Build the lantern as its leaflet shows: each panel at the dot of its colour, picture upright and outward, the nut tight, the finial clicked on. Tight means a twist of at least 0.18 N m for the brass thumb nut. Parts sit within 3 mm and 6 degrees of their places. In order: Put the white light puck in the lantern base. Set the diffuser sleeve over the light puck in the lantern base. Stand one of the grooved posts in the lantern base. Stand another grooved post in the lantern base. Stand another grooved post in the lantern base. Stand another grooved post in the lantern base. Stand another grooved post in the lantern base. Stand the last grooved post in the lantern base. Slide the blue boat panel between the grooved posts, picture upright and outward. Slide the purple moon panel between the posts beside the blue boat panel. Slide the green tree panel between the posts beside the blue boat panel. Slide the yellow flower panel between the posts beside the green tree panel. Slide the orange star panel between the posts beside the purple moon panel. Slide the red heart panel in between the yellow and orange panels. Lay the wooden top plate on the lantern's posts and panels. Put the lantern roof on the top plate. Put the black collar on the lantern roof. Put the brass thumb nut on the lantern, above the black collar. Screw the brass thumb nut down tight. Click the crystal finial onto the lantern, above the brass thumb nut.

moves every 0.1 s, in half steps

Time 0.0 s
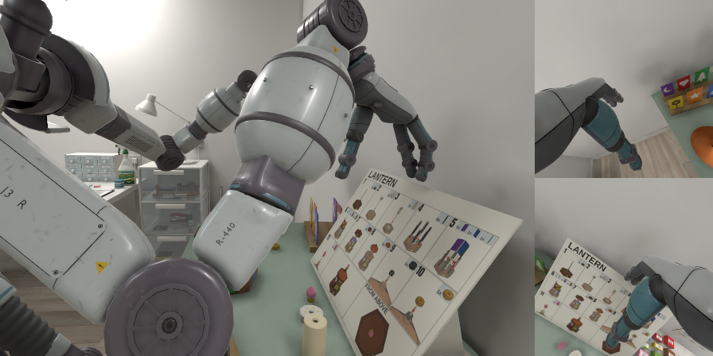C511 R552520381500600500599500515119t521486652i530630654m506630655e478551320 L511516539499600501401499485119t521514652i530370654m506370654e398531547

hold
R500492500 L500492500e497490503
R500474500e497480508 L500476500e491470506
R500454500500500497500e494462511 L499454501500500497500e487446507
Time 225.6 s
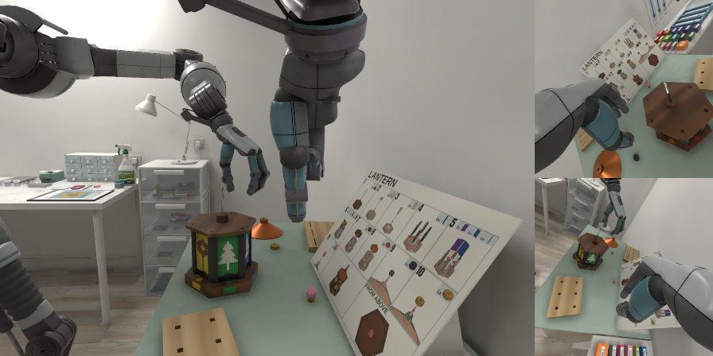C511 R509523333499600501520500598004t522541653i524575655m509554593e406453269 L484544445500600500408500538044t521475653i533410655m509410654e420445553

L529548598500504500500e456516549
L529548598e459516543
L530546599500502500500e460514539
L530546599500504500500e463512534
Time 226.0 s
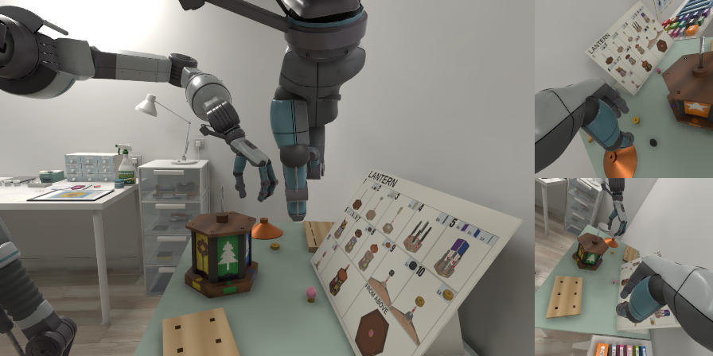C511 R509523333499600501520499598004t522541653i524575655m509554593e406453269 L490553463499600500408499540044t521475653i533410655m509410654e411448562

L527550599e469512528
L529548598500502500500e466524528
L529548592500502500500e467532527
L526550587500502500500
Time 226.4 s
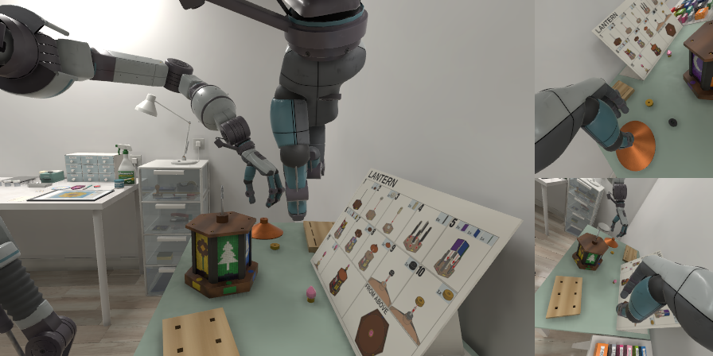C511 R509523332499600501520499598004t522541653i524575655m509554593e406452269 L497564485499600500410499543044t521475653i533410655m509410654e405452568

L516552560
L510544533
L503528511
hold
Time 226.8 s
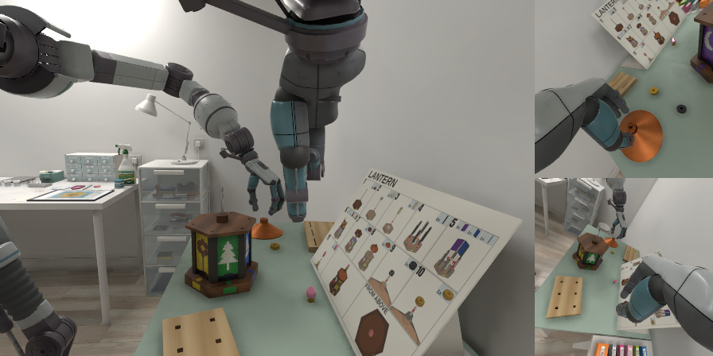C511 R509523333499600501520500598004t522541653i524575655m509554593e406453269 L498572492499600500410499543044t521475653i533410655m509410654e404456569

hold
hold
L500502500
hold
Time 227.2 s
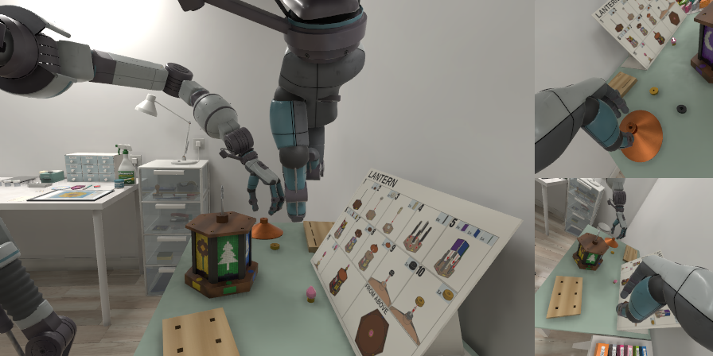C511 R509523333499600501520500598004t522541653i524575655m509554593e406453269 L498572492499600500410499543044t521475653i533410655m509410654e404457569

hold
L501500499
hold
hold
hold
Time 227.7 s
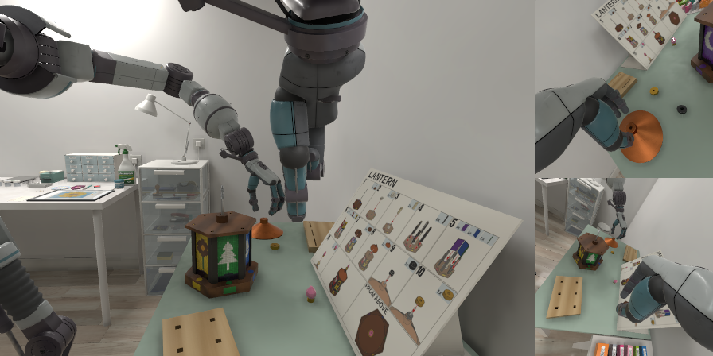C511 R509523332499600501520500598004t522541653i524575655m509554593e406453269 L498572491499600500410499543044t521475653i533410655m509410654e404457569

L500520500500502500500
L500538500
L499544501
L501536501e506520494
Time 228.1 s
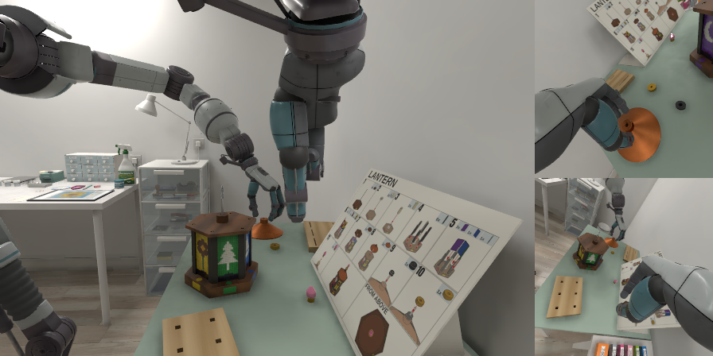C511 R509524332499600501520500598004t522541653i524575655m509554593e406453269 L498578492499600500410499544044t521475653i533410655m509410654e405460568

L500520500e504510496
L499508499e501504499
Le499502501
Lt500499500i500503500m500501501
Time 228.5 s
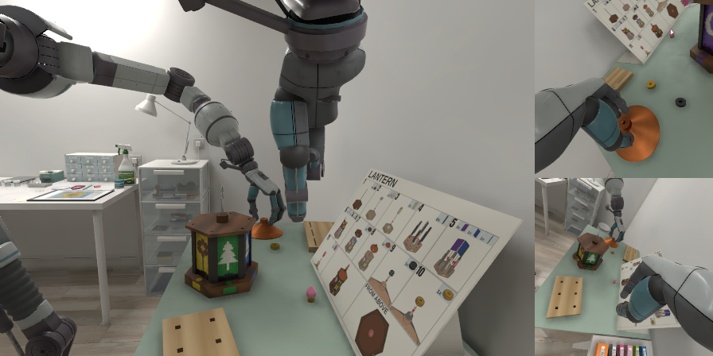C511 R509523332499600501520500598004t522541653i524575655m509554593e406453269 L498581492499600500410499544044t521475653i533410655m509410654e406462567

Lt500496500i500506500m500504501
Li500506500m500505500
Lt500495500i500506500m500506500
Lt500496500i500506500m500506500
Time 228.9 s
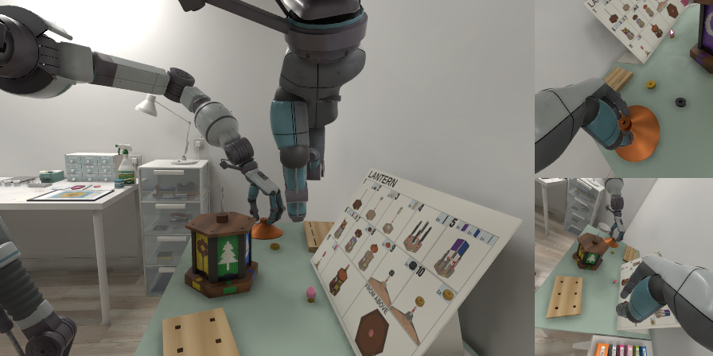C511 R509523333499600501520500598004t522541653i524575655m509554593e406453269 L498581492499600500410499544034t521471653i533417655m509415655e406462567

Lt500496500i500506500m500505500
Lt500496500i500506500m500506500
Lt500495500i500506500m500506500
Lt500495500i500507500m500506500
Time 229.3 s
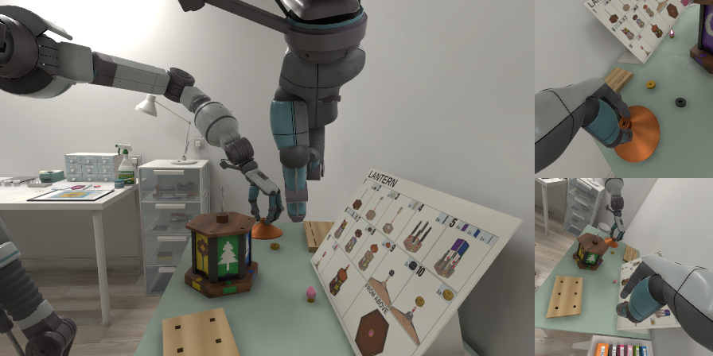C511 R509523332499600501520500598004t522541653i524575655m509554593e406453269 L498581492499600500410499544022t522466653i534424655m509423655e406462567

Lt499500500i500502500m500506500
Lt500496499i500504499m500502499
Lt501486496i499507497m500505497
Lt502480495i498509497m500506496
Lt502482495m500507497
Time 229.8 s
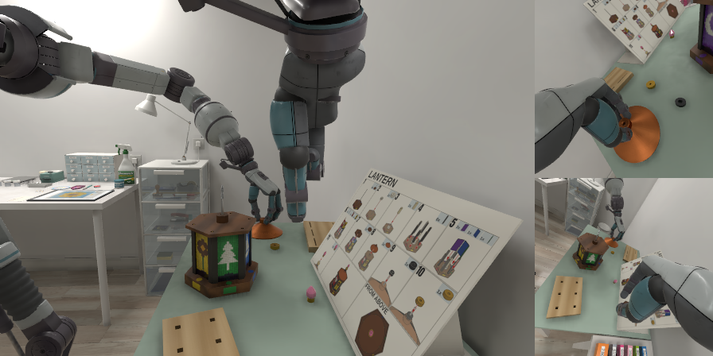C511 R509523333499600501520500598004t522541653i524575655m509554593e406453269 L498581492499600500410499544018t521464653i534427655m509425654e406462567

Lt502482495i498509497
hold
Lm499508497
hold
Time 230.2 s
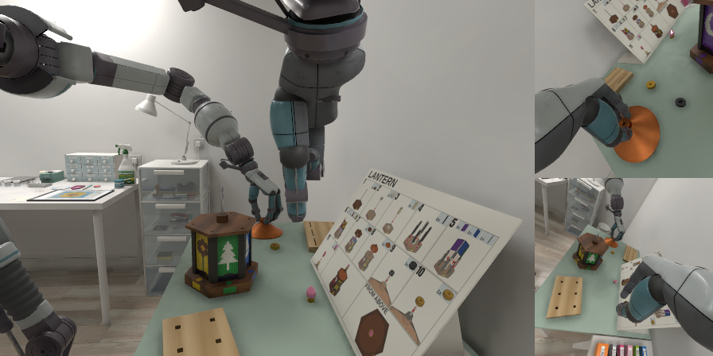C511 R509523332499600501520500598004t522541653i524575655m509554593e406453269 L498581492499600500410499544017t521464653i534426655m509425654e405462567

hold
L499474493
L494448483
L489426460t502482495i498510497e496464504
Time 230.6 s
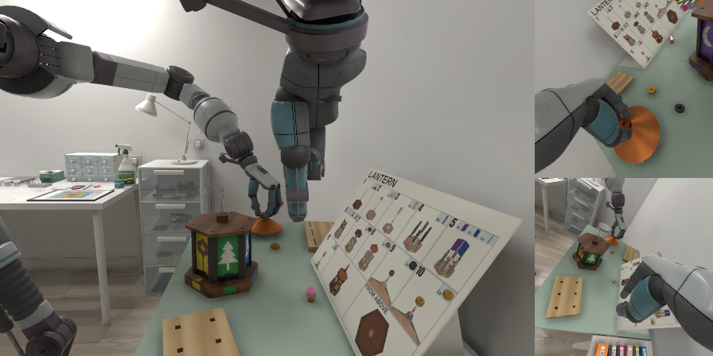C511 R509523333499600501520500598004t522541653i524575655m509554593e406453269 L498576490499600500410499544017t521464653i534426655m508426654e405460568

L481424440t502480494i498511496m500509496e501464499
L479418428t502477493i498513495m500510495e507466496
L478420426e511466492
L478422426e514468489
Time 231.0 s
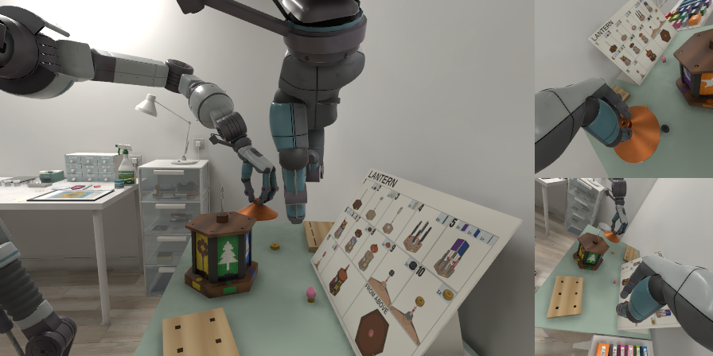C511 R509524332499600501520500598004t522541653i524575655m509554593e406453269 L493560476499600500410499543017t521463653i534427655m509426654e406453567

L481416426500500500500t502476493e516462485
L478418426e520462480
L478420426e521462479
L478420426e523460475
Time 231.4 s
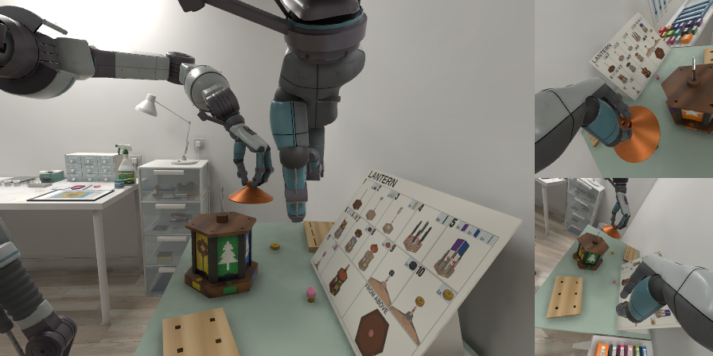C511 R509524333499600501520500598004t522541653i524575655m509554593e406453269 L489540459499600500410499543017t521463653i534427655m509426654e409445564

L479418425e524458473
L479418425e527456468
L477422425e529456463
L478420423e527452462
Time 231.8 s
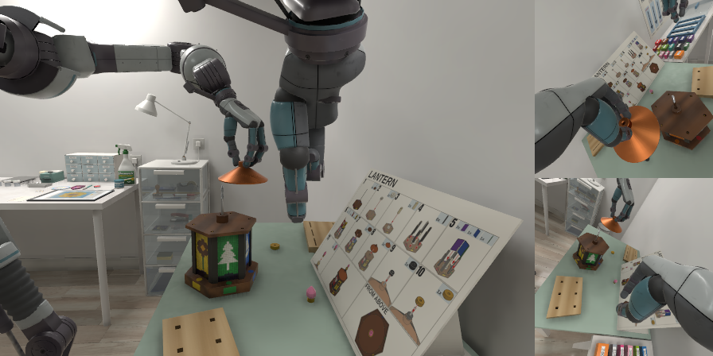C511 R509523333499600501520500598004t522541653i524575655m509554593e406453269 L484523444500600500410500543017t521463653i534427655m509426654e414436557

L477428419e533454454
L473448409e541464445
L473466401e549474435
L473496401e553490428
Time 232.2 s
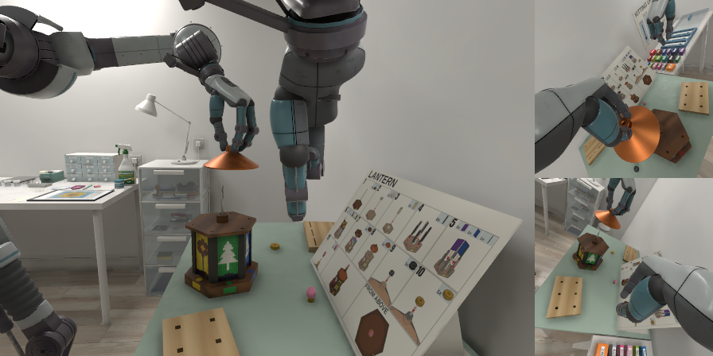C511 R509523333499600501520500598004t522541653i524575655m509554593e406453269 L478513424499600500410499543017t521463653i534427655m509426654e423429546

L474526411e554510427
L484546440e541526451
L492560472e527538473
L497556494e514536492
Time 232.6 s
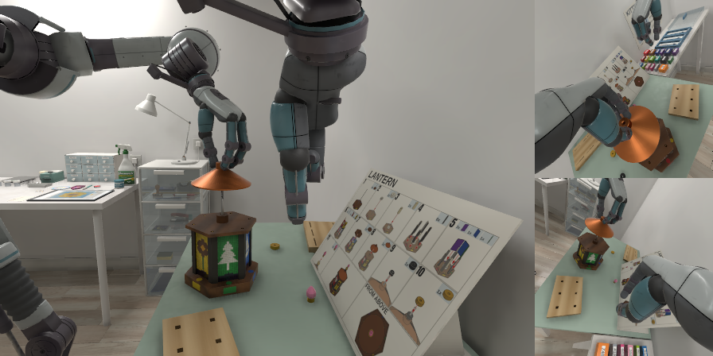C511 R509524332499600501520499598004t522541653i524575655m509554593e406453269 L475523413499600500410499543017t521463653i534427655m509425654e431433535

L499546501e507530499
L500528503e503520500
L500510500e500508500
Le500500500
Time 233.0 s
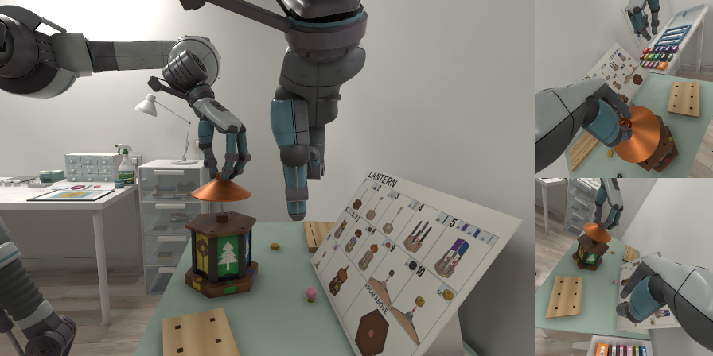C511 R509523333499600501520500598004t522541653i524575655m509554593e406452269 L475528414499600500410499543017t521463653i534427655m509426654e432437534

hold
Lt503476493
hold
hold
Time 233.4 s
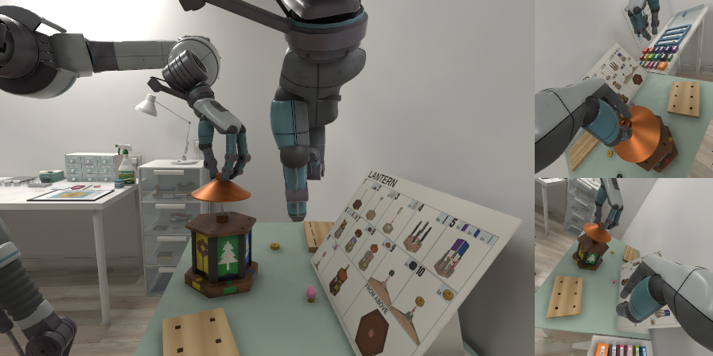C511 R509523332499600501520500598004t522541653i524575655m509554593e406453269 L475528414499600500410499543016t522463653i534427655m509425654e433437534

hold
L500498500
hold
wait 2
L499506501500498497500
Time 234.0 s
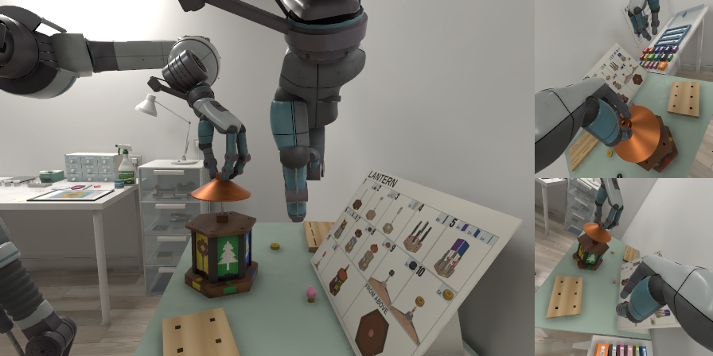C511 R509523333499600501520500598004t522541653i524575655m509554593e406453269 L475528414499600500410499543016t522463653i534427655m509425654e433437534

L497512500499498496500
L497516500
L500512500
L500512500
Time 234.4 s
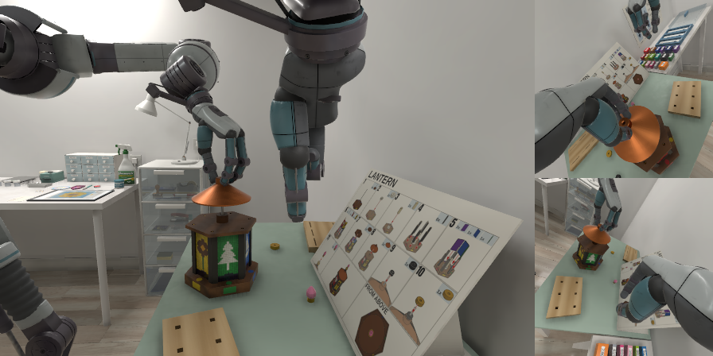C511 R509523333499600501520500598004t522541653i524575655m509554593e406453269 L475531414501600499410501543016t522463653i534427655m509425654e433440534

L500514500
L500510500
hold
hold
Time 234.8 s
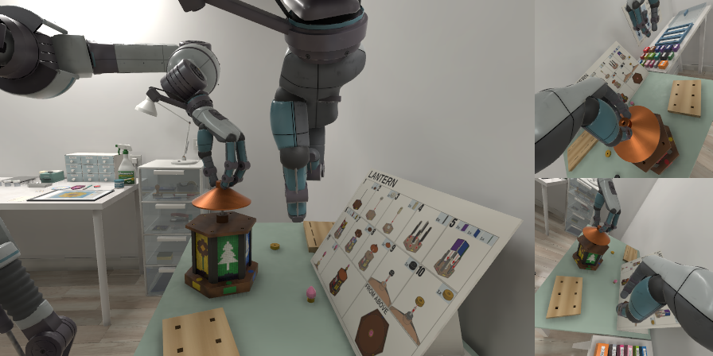C511 R509523332499600501520500598004t522541653i524575655m509554593e406453269 L475533414501600499410501543016t522463653i534426655m509425654e433441534

L500522500
L500544500e507524493
L500552500
L500542500
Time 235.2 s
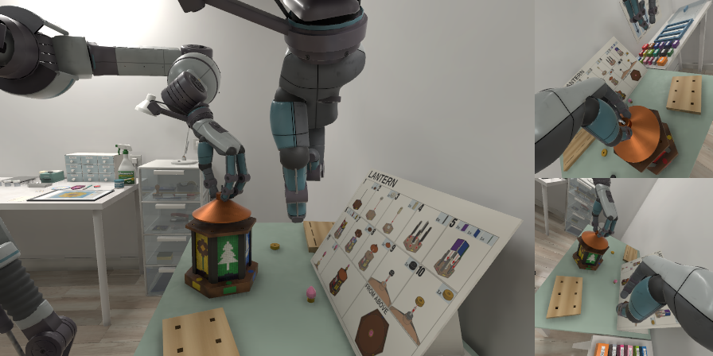C511 R509524332499600501520500598004t522541653i524575655m509554593e406453269 L475541414501600500410501543016t522463653i534426655m509425654e434445533

L499532501
L497522500
L499510499
hold
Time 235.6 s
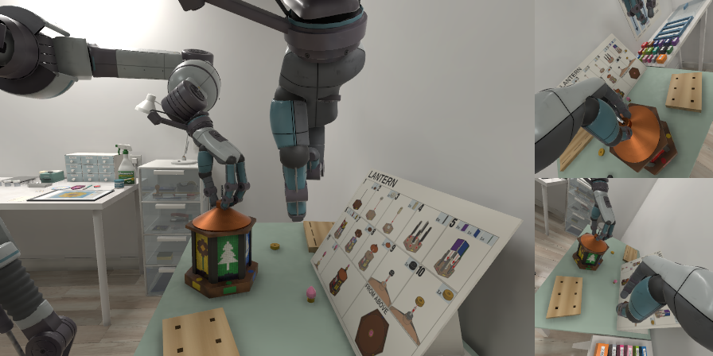C511 R509523333499600501520500598004t522541653i524575655m509554593e406453269 L475545414501600499410501543016t522463653i534426655m509425654e435449533

hold
Lt502488497i499507498m500505498
Lt501500500i500501500m500501500
Lt500501500i500499500m500499500
hold
Lt500501500i500499500m500499500
L500502500m500499500
Lt500505500i499495500m500495500
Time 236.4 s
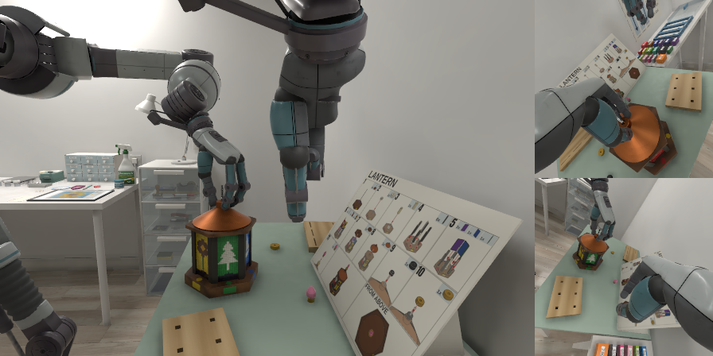C511 R509523333499600501520500598004t522541653i524575655m509554593e406453269 L475545414501600499410501543021t522465653i535424655m509423654e435449533

Lt500508499i500489499m500490499
Lt500509500i499487499m500487500
Lm500491500
Lt500502500
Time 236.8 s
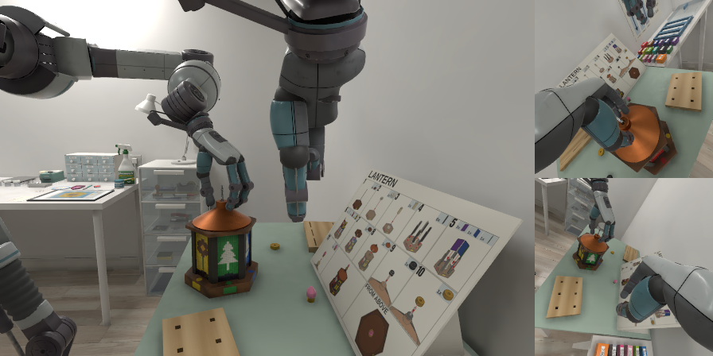C511 R509523332499600501520500598004t522541653i524575655m509554593e406453269 L475545414501600499410501543043t522474653i534411654m509410654e435450533

hold
L500486500
L500464500m500501500e496470501
L500442503e493454504
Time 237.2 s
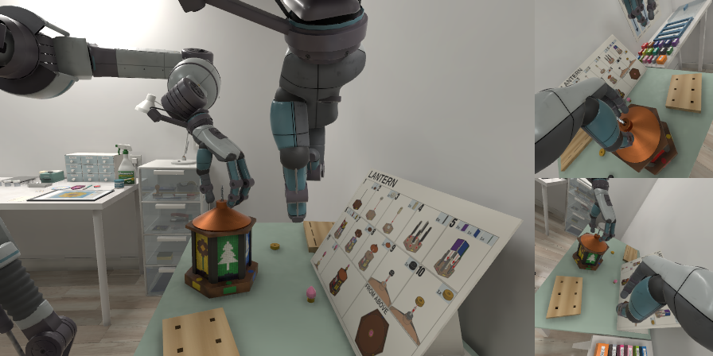C511 R509523333499600501520500598004t522541653i524575655m509554593e406453269 L475542414501600499410501543044t522474653i534410654m509409654e434447533

L500428506e487448510
L499444507e489462511
L500466503
hold
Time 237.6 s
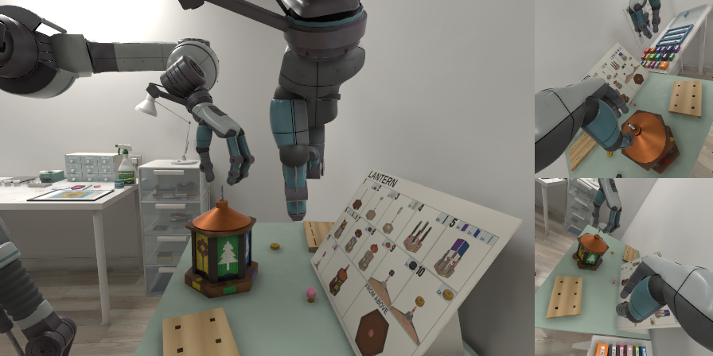C511 R509523332499600501520500598004t522541653i524575655m509554593e406453269 L475530415501600499410501543044t522474653i534410654m509410654e432439535

hold
L503500500
hold
hold
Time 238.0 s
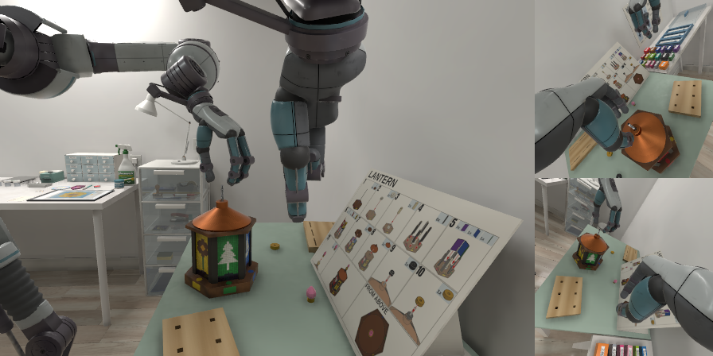C511 R509523332499600501520500598004t522541653i524575655m509554593e406453269 L475531415501600499410501543044t522474653i534410654m509410654e432439535

Lt500504501i499494502m499505498
Lt500516503i496484503m498520485
Lt500527501i494474501m498529465
Lt500529499i490470497m500527448
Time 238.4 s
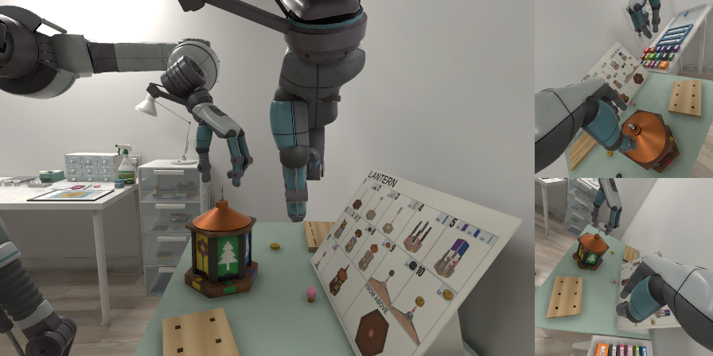C511 R509523333499600501520500598004t522541653i524575655m509554593e406453269 L475531415501600499410501543057t521490655i530392657m507432636e432439535

Lt500523497i493481497m501515462
Lt500513497i497489497m501504479
Li498496498m501500492
hold
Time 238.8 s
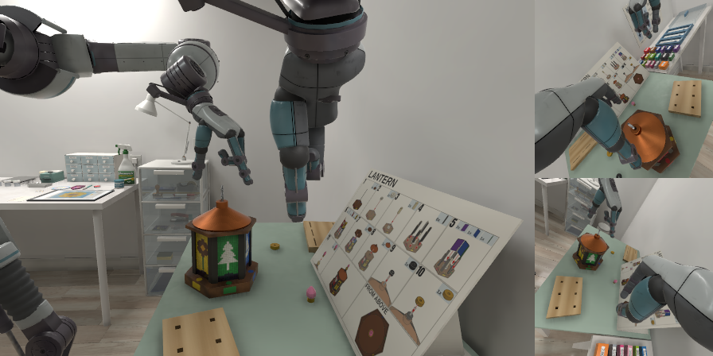C511 R509523332499600501520500598004t522541653i524575655m509554593e406453269 L475531415501600499410501543083t521512652i523372653m508446596e432439535

hold
L503508509t500495501i499501500m500500499
L504514518t500491501i500503500
L504518524t500489501i500506500
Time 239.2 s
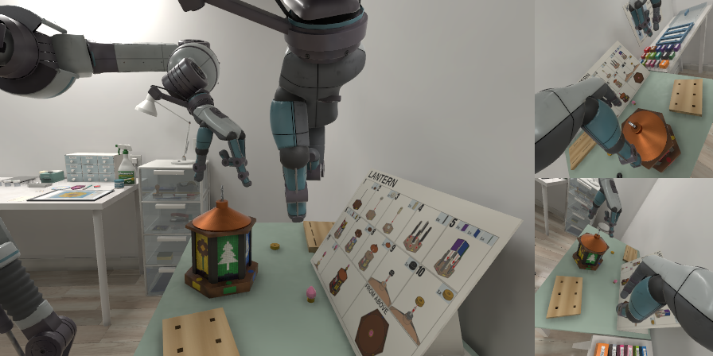C511 R509523332499600501520500598004t522541653i524575655m509554593e406453269 L475532416501600500410501543075t522508653i522379655m508445593e432440537

L504518527t500490500i500506499
L505524531t500490500i500507499
L507528535t500490500i500507499e484512524
L508530540t500490500i500509500e484510524
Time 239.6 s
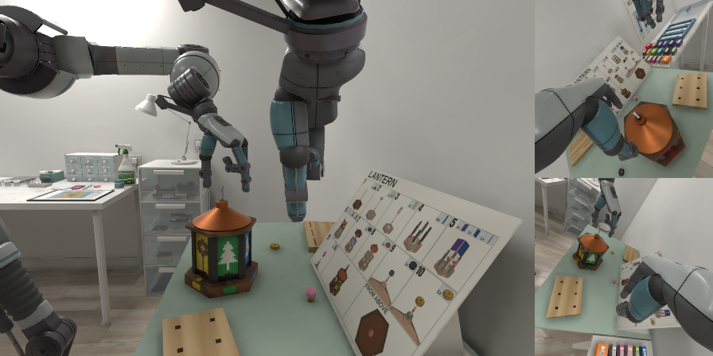C511 R509523333499600501520500598004t522541653i524575655m509554593e406453269 L476537423501600499410501543058t522495653i522389655m508445593e429443541

L508530540t500490496i500510496
L505534540t501489488i500510490
L508530540t502490483i502509485
L508530540t502493486i503508485
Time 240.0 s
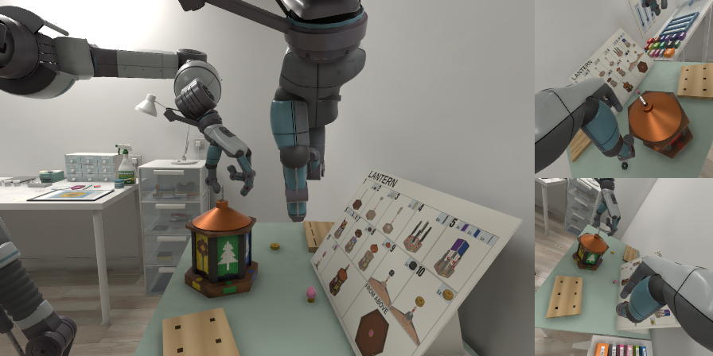C511 R509523333499600501520500598004t522541653i524575655m509554593e406453269 L478543431501600499410501543035t523480642i523403644m508445593e425447547

L508532542501500501500t501494491i502509491
L508532540t500492496i501504496e483510520
L507534538t500496498i500503499e483510520
L507534535t500499500i500504500e484512518
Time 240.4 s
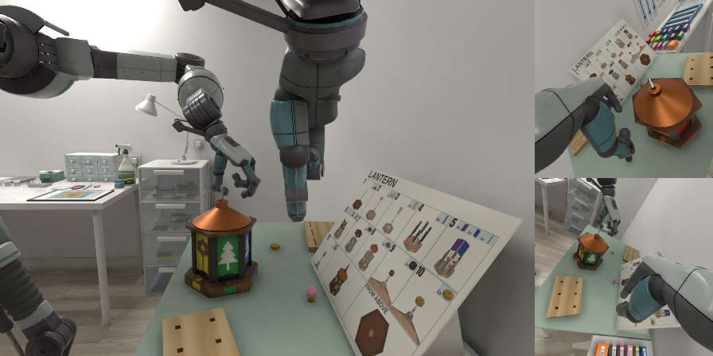C511 R509523332499600501520499598004t522541653i524575655m509554593e406452269 L480550439500600500410500543023t524472633i525411635m508445593e421449552

L505536537
L508536537t500497500i500502500
L505540534t500497499i500502499m500500499
L505542531t500499500i500501500m500501500
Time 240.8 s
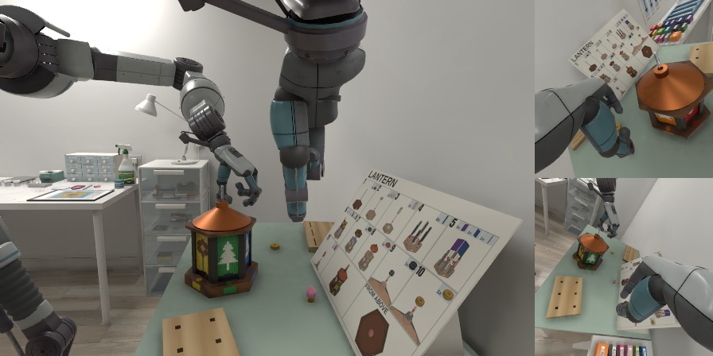C511 R509523332499600501520500598004t522541653i524575655m509554593e406453269 L481557446500600500410500543021t524471633i525414635m508445593e418454555

L507540530i500501500
L507542530t500499500i500499500e491516508
L505542528t500499500i500499500e493514507
L505540528m500499500e491518508
